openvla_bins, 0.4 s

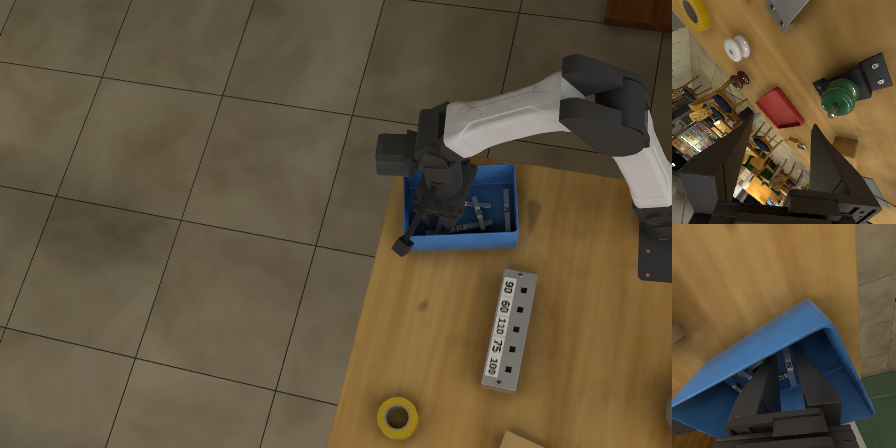R 169 5 1504, 18 36 91, -91 -30 29, 22. L 164 511 1209, -42 10 90, 37 92 7, 75. Camera 1430, -17 -37 -92

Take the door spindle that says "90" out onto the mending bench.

127 128 128 128 128 128 0 128 128 128 128 128 128 255
